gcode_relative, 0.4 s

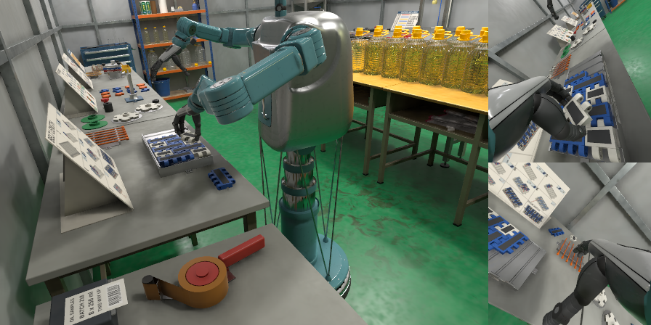R 462 -332 1100, 0 0 -100, 99 17 0, 96, tips 15 -25 115, 21 119 115, 4 120 117. L 416 21 958, 9 -10 -99, -69 71 -13, 55, tips 15 -11 124, 21 -82 126, 4 -80 125. Base. Camera 390 1154 1365, -13 -89 -43, -98 18 -8

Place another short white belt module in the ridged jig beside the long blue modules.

T1 G91 G1 X-0.7 Y-0.4 Z0.6
T2 G91 G1 X7.5 Y-19.6 Z2.8 A-0.3 B-0.2 C0.5 S40.7
